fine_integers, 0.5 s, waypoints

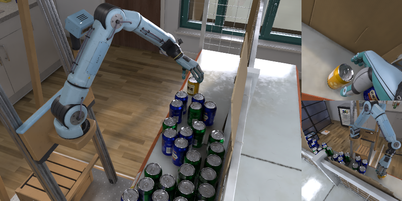R 652 446 106, 20 0 -98, 97 -14 20, 85, tips 15 -3 125, 21 96 126, 4 97 126, -12 97 121, -28 97 106. Camera 870 -748 901, -28 73 -62, 93 36 0
65164,44576,10614,22640,19616,2317,8460,1452,-306,12463,2092,9638,12555,428,9669,12563,-1235,9681,12148,-2787,9650,10637

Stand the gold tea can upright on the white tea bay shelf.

62230,41022,16582,22781,19249,6664,8984,1550,-550,12463,2106,9968,12554,429,9865,12563,-1239,10054,12151,-2800,9893,10520
